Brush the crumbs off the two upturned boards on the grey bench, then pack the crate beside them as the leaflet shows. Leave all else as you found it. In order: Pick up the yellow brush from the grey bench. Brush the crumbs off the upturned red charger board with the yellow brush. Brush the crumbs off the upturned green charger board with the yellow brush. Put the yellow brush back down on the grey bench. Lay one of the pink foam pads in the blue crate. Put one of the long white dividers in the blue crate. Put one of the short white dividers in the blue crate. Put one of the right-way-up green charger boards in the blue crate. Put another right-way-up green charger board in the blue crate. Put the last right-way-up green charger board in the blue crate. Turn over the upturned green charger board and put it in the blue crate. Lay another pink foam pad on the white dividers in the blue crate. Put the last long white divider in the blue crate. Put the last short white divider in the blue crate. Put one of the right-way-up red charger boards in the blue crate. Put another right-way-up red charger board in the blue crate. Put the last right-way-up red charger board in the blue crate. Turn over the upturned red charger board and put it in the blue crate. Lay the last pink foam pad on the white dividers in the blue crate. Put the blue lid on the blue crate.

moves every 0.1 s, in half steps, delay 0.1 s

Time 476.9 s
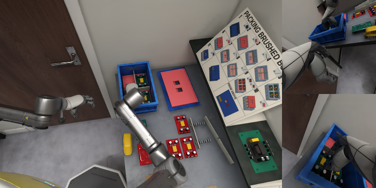C561 R482716369502600503483497599017t515528634i516574635m507548568r489546561e525678264 L423713343505600496427501431080t511497634i525401635m507400635r488400631e312656324

R504390498502498501500t499497500i500502500r500499506 L591490443501520498500e578530523
R508390496507494504500m500498505r500499506 L589490442501520498500e582526521
R514390493512492508500 L588488444502520497500e585522521
R522392488518488509500m500499504r500499503 L589488442502520497500e587520517
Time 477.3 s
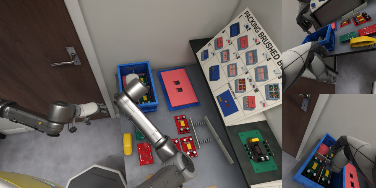C561 R484694368500600507481493598019t514525634i516576635m507546576r489544569e532671268 L442712331505600496418502443080t511497634i525401635m507400635r488400631e328662328

R528394487523486513500 L590490445501520498500e590516517
R531396487526484515500m500501502 L593492451501520498500e592510513
R531398487526484515500r500500501 L596496461501520496500e592504513
R529396488526484515500m500501502 L598504479501520496500
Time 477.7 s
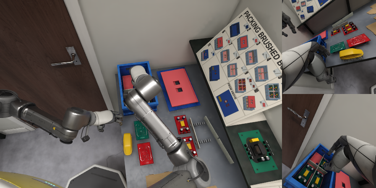C561 R489672367490597523472475593020t514525634i516576635m507546578r489544571e542665263 L462710320506600496411504455080t511497634i525401635m507400635r488400631e347666332

R528396487526484515500 L600512497501520496500
R527396489528482516500 L598516515501520496500
R527398489528482516500 L596520526501520496500
R528398487528484516500 L591526530502520497500
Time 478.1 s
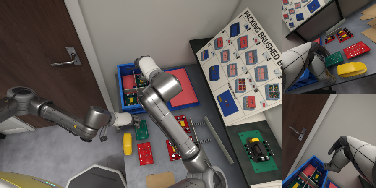C561 R495650365476589539465455582020t514525634i516576635m507547580r489544572e551657256 L483714320507600495405505469080t511497634i525401635m507400635r488400631e367664334

R529396488528484516500 L582532526502520497500e576476505
R528396490528484516500e529460478 L549540516501516496500e546488500
R527398489526484515500e526462483 L514540507501510496500e516502494
R524400489526484515500e521464487 L496528502501504496500
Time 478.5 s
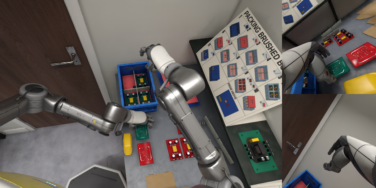C561 R502626363460575553462434565020t514525634i516576635m507547580r489544572e560647249 L498722324507600495402506483080t511497634i525401635m507400635r488400631e382660335

R524402489526484515500e516470494 L494512501
R520420492521488512500
R516444494514492507500
R507470497507494504500
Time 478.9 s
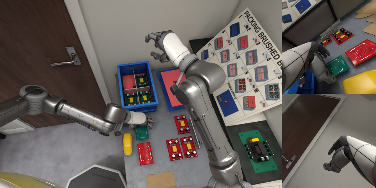C561 R506610362450563559462423551020t514525634i516576635m507547580r489544572e562642248 L498724324508600495402507483080t511497634i525401635m507400635r488400631e382661334

R498486499
R496494499502500501500
hold
L497498498
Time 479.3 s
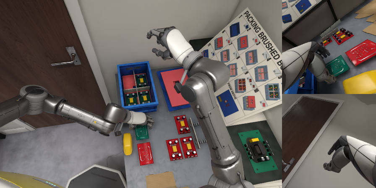C561 R506607362448561560463421549020t514525634i516576635m507547580r489544572e562642249 L498724324508600495402508483080t511497634i525401635m507400635r488400631e382661334

hold
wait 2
R494498498
R492498497 L496498499
hold
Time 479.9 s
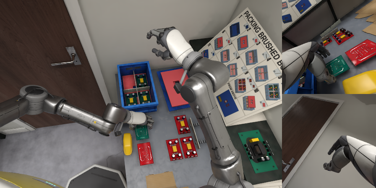C561 R506607362448561560463421549020t514525634i516576635m507547580r489544572e562642249 L498724324508600495402507483080t511497634i525401635m507400635r488400631e382661334

hold
hold
L497512501
L497524501
L496528499
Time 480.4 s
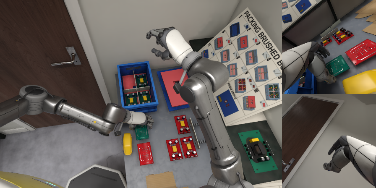C561 R506607362448561560463421549020t514525634i516576635m507547580r489544572e562642249 L497725325508600495402507483080t511497634i525401635m507400635r488400631e381662334

L497524498t500497500i500503500m500502500r500502500
L498520499t501494500i500506500m500506500r500505500
L498514499t502490500i500509500m500509500r500508500
Lt502489500i500510500m500510500r500510500
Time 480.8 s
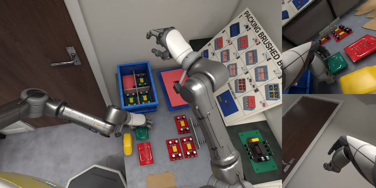C561 R506607362448561560463421549020t514525634i516576635m507547580r489544572e562642249 L497731325508600495402507483073t511494634i525405635m507404635r488404631e382665331

Lt502490500i500501500m500511500r500511500
L497500498t500496500i500502500m500499500r501500500
Lt500492500i500503500m500499500r501500500
Lt500492500
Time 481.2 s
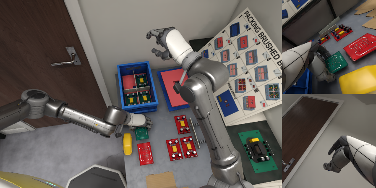C561 R506607362448561560463421549020t514525634i516576635m507547580r489544572e562642249 L497732325509600495402508483066t512491634i525408635m507409636r488410632e382665331

Lt500491500i500505500m500502500r499500500
L498494499t500492500
L499478497t500492500
L501456498t500492500r500501500
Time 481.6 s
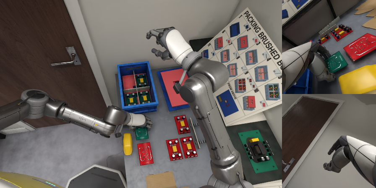C561 R506607362448561560463421549020t514525634i516576635m507547580r489544572e562642249 L497730325509600495402508483066t512490634i525408635m507407636r488407631e382665331

L508428498497498498500
L522408496491498496500e515454532
L543406493483498493500e534450528
R497498498 L562410491478496490500e545454518
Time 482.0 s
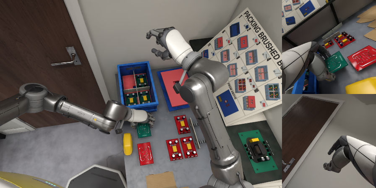C561 R506607362448561560463421549020t514525634i516576635m507547580r489544572e562642249 L501716324511599491402509482066t512490634i525408635m507407636r488407631e382660335

L570414492475496488500
L572414490473496487500
L570414492473496487500
L568412492473494487500
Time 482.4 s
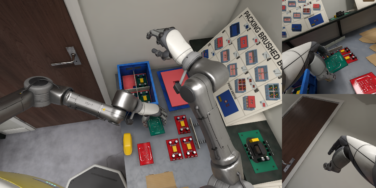C561 R506607362448561560463421549020t514525634i516576635m507547580r489544572e562642249 L518696321520593470404513476066t512490634i525408635m507407636r488407631e395649338

L559412498471494486500
L548414508468494483500
L527420521466494482500
L506430531465494481500
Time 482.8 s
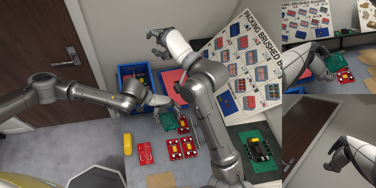C561 R506607362448561560463421549020t514525634i516576635m507547580r489544572e562642249 L529680321529583453406516470066t512490634i525408635m507407636r488407631e401644338

L482440541465492481500
L469448547466492482500
L461454548465494484500
L462458547465496484500
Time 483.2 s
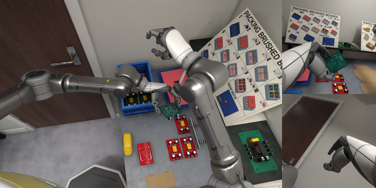C561 R506607362448561560463421549020t514525634i516576635m507547580r489544572e562642249 L525666331543562434411519460066t512490634i525408635m507407636r488407631e393644342

L462458547465494484500
L462460547465494484500
L461460544463494483500
L461460544463496483500
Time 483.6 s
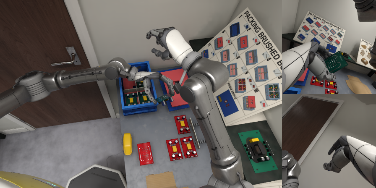C561 R506607362448561560463421549020t514525634i516576635m507547580r489544572e562642248 L519657341552538423415518451066t512490634i525408635m507407636r488407631e386649341

L461460544463496483500
L462460542465494484500
L464462543465494484500
L464462543466494482500
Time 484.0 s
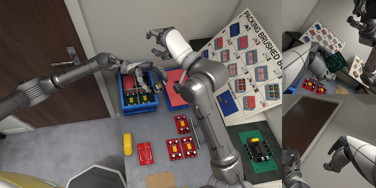C561 R506607362448561560463421549020t514525634i516576635m507547580r489544572e562642248 L512648350558511419419514443066t512490634i525408635m507407636r488407631e382655338

L463460540465494481500t500492499i499505500m500503499r501501500e494520487
L463460540463494483500t500492499
L463460540463496483500t500492499
L463460540465496484500t500492500m500502500r500501500
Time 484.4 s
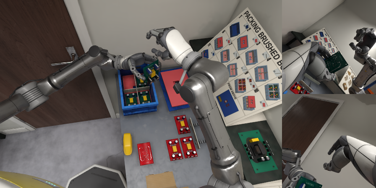C561 R506607362448561560463421549020t514525634i516576635m507547580r489544572e562642248 L505639360561483423423508437066t512490633i525408635m507408635r489407631e380660335

L463458540465494484500t500492500
L462456542463494483500t500492500
L461456544465494481500t500492500
L465454542466494482500t500492500
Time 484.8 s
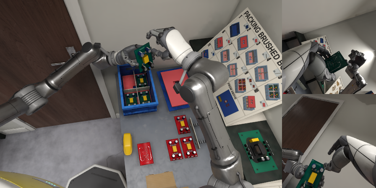C561 R506607362448561560463421549020t514525634i516576635m507547580r489544572e562642248 L497629370560457433426500433066t512490634i525408635m507407635r489407631e378663333

L478452526465494484500t500492500
L494450506465494484500t500492500
L508456484471496486500t500492500
L517466475479496488500t500492500e514508490
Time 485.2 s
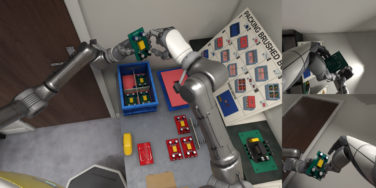C561 R506607362448561560463421549020t514525634i516576635m507547580r489544572e562642248 L496619373557437448428492431066t512490634i525408635m507407635r489407631e378666330

L513478480t500492500e511502495
L505490489495500497500t500492500
Lt500492500i500505500
Lt500492500
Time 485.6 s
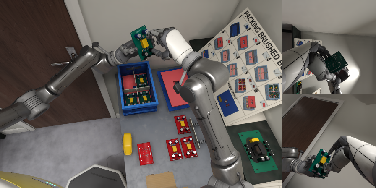C561 R506607362448561560463421549020t514525634i516576635m507547580r489544572e562642248 L498617371555432452428490431066t512490634i525408635m507407635r489407631e380667329

Lt500492500
Lt500492500
Lt500492500
L497496498t500492499
Lt500492499
L495494497t500492499
Lt500492500
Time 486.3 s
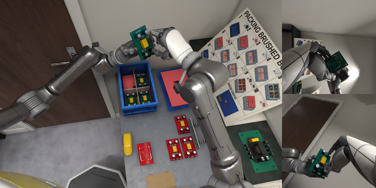C561 R506607362448561560463421549020t514525634i516576635m507547580r489544572e562642248 L498616371555432452428490431066t512490634i525408635m507407635r489407631e379667330

Lt500492500
Lt500493500
Lt500492500r499501500
R493498500 Lt500492500
R489500502501502498500 L497498498t500492500
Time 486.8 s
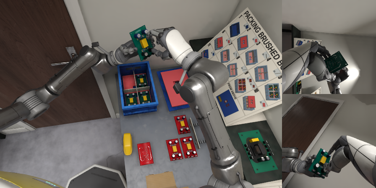C561 R506607362448561560463421549020t514525634i516576635m507547580r489544572e562642249 L498616371555432452428490431066t512490634i525408635m507407635r488407631e379667330

R487500506504504498500 Lt500492500r500501500
R487502506504506498500 Lt500492500
R486504507503506499500 Lt500492500
R483510511 Lt500492500
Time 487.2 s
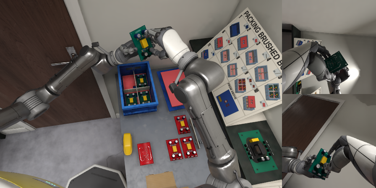C561 R504608364451561563464420549020t514525634i516576635m507547580r489544572e561643250 L498616371555432452428490431066t512490634i525408635m507407635r488407631e379667330

R482514512 Lt500492500
R482516512 Lt500492500
R485512512t500503500i500498500 Lt500492500
R487508508t501504500i500497500 Lt500492499
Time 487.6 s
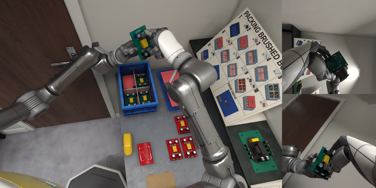C561 R501611367451560563464420549020t514525634i516576635m507547580r489544572e559646253 L498616371555432452428490431066t512490634i525408635m507407635r488407631e379667330

R491504503 Lt500492499
Rt500503500i500497500 Lt500492499
R497498498t500498500i500497500 Lt499494500i500506500m500505499
Lt499495500r500502500
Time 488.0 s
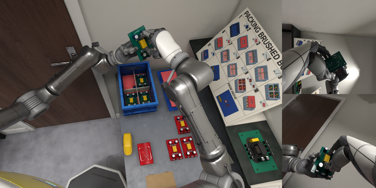C561 R500612368451560563464420549016t515528634i516573635m507547580r489544572e558647253 L498616371555432452428490431061t513486633i525409635m507408635r488408631e379667330

Ri500497500 Lt499495500i500506500
Ri500497500 Lt499495500
Ri500497500 Lt499495500
Rt500503500i500499500 Lt498494500
Rt501510498i501493498m500500498r500500498 Lt498494500
